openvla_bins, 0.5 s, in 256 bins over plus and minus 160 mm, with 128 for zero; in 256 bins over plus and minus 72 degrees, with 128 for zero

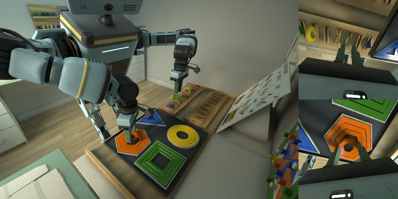R -73 143 561, 2 86 51, -18 50 -85, 49. L 161 -51 775, 1 86 52, -65 40 -65, 20. Base. Camera 1253, -1 -86 -51

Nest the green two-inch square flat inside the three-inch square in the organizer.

132 137 127 128 128 128 101 128 144 137 128 128 128 45 128 128 128
